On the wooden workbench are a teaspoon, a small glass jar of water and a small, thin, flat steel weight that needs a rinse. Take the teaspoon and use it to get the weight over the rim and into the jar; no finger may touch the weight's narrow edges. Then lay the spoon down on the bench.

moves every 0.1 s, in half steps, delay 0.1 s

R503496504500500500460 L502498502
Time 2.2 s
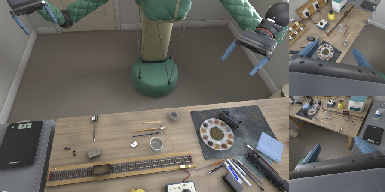C556 R397611407553562441427497432110e369672522 L590613360445565448446519582110e688656460

R509502495500502500460
R518512484500506500460
R530526470500510500460 L503496504
R543538458500516500465
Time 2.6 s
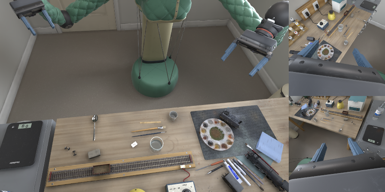C556 R399614404551562440425498434065e369672522 L591613360445565448446519582110e688656460

R554546447500518500500
R559552442500520500500
R559554440500522500500
R559552440502522500500
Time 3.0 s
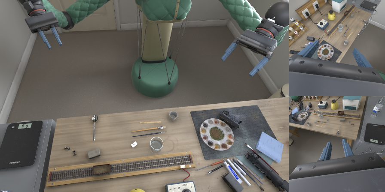C556 R411625391542562434416498445035e370674521 L591613360445565448446519582110e688656460

R559552440502520500500
R561554440500520500500e509502462
R561556440500522500500
R561554440500522498500
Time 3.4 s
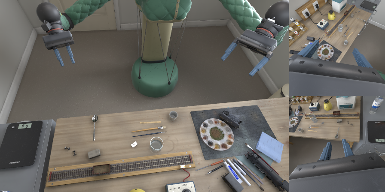C556 R425640376529563428408499461035e371674513 L591613360445565448446519582110e688656460

R557554440500522498500
R553558441500520500500e536530439
R549564441500520500500
R545570442500520500500
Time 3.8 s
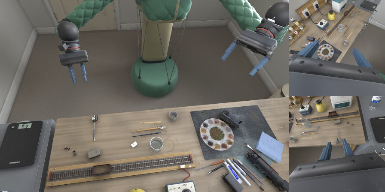C556 R437653362518564425403500476035e378679502 L591613360445565448446519582110e688656460

R537572443500518500500
R529576446500516500500
R520580451500514500500
R511578458500512500500
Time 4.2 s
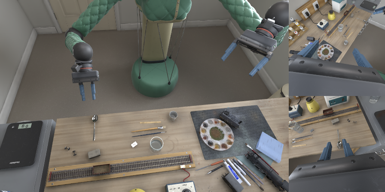C556 R443669351510564424401500487035e386687496 L591613360445565448446519582110e688656460

R502562471500508500500
R500542482500506500500
R501524490
R501506496
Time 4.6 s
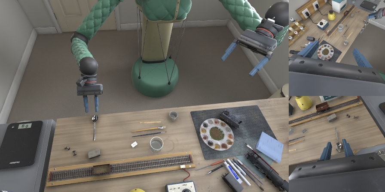C556 R443682344506564423400500493035e393693494 L591613360445565448446519582110e688656460

hold
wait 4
R501494504
R501492504
hold
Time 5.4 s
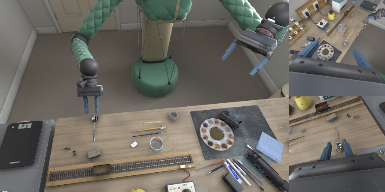C556 R443682344506564423400500493035e394694494 L591613360445565448446519582110e688656460

hold
hold
R503502494
R504508483
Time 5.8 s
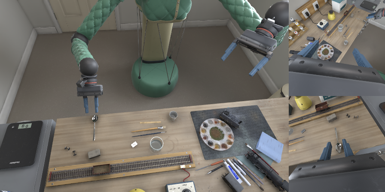C556 R443682343506564423400500493035e394694493 L591613360445565448446519582110e688656460

R505514473
R506518467
R507524461
R508524455500500500500
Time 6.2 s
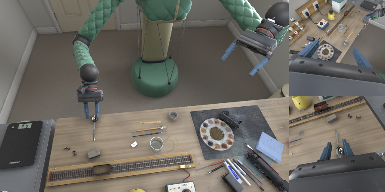C556 R444687336506564424400500493035e398695489 L591613360445565448446519582110e688656460

R506526457
R505528465
R503528477
R503528492
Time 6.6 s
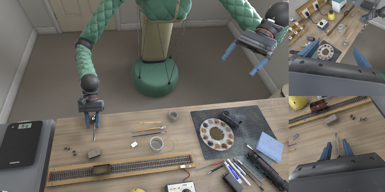C556 R445693328506564424400500493035e402696484 L591613360445565448446519582110e688656460

R504520497
R502512502
R500504502 L500498502
hold
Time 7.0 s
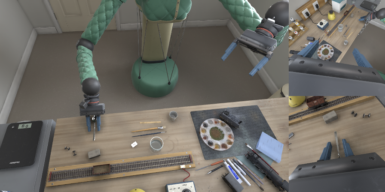C556 R445698327506564423400500493035e404698484 L591613360445565448446519582110e688656460

hold
hold
R500498502500500500465 L494502501500502500460
R502496502 L486508500500502502460
L478514499500502502460
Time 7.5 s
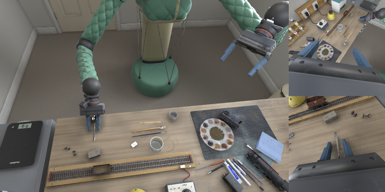C556 R445698327506564423400500493023e404698484 L589614359444565449446519582098e687656460

L475516497502504502460
R501496504 L469520496502504502466
L463524497503504504500
R500496502 L459526497503506504500
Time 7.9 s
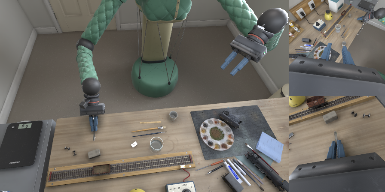C556 R445698327506564423400500493006e404698484 L583619358442565451448517584035e684659458

R502492502 L455528494503506504500
R502478502 L455530494503506504500
R502462502500496500500 L455532494503506504500
R511454505500484500500e492482483 L453532494503506504500
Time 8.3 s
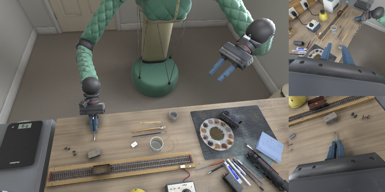C556 R446695327506564423400500492006e403697484 L573626356438565455452514586035e678663456

R519458506500474500500 L453530494503506504500
R521472507500468500500 L453530494503506504500
R523486509500464500500 L453530494503506504500e456524488
R528492510500462500500 L453532494503506504500e456526490
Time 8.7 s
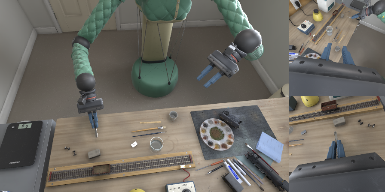C556 R450688328524564427405500469006e397691482 L560634354434564460456510589035e669668453

R525494509500464500500 L453532494503506504500e460520489
R528492510500464498500 L453532494503506504500e460518489
R526490511500462498500 L455530494503506504500e458518487
R526494511500462500500 L453530496503506504500e458516487
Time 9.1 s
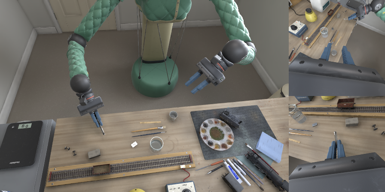C556 R455688330543564436417500444006e394686481 L550642352431563465460507591035e661672451

R526496513500464500500 L453530494503506504500e456518490
R524496513500464500500 L455530494503506504500
R524498513500464500500 L453532494503506504500
R524500511500464500500 L455530494503506504500
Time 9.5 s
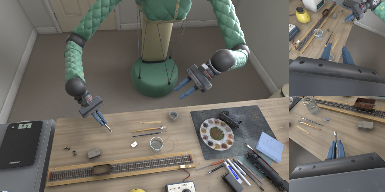C556 R460688332557564449433500426006e393684478 L540649351428562469464504593035e655675450

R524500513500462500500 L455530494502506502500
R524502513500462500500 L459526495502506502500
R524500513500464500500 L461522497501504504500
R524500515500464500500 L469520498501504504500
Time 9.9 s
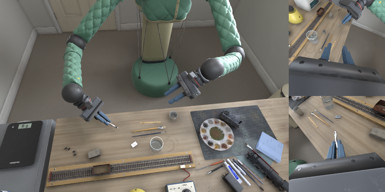C556 R465689334570564469459501409006e397682472 L529656349425561474468501595035e646677448

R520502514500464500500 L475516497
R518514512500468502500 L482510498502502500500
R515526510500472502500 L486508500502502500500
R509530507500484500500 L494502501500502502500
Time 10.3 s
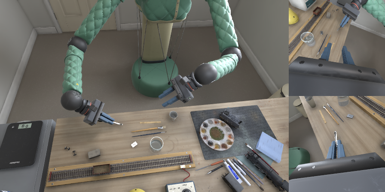C556 R469692337575564485480500402006e400681467 L525659348424561476470500595035e643678447

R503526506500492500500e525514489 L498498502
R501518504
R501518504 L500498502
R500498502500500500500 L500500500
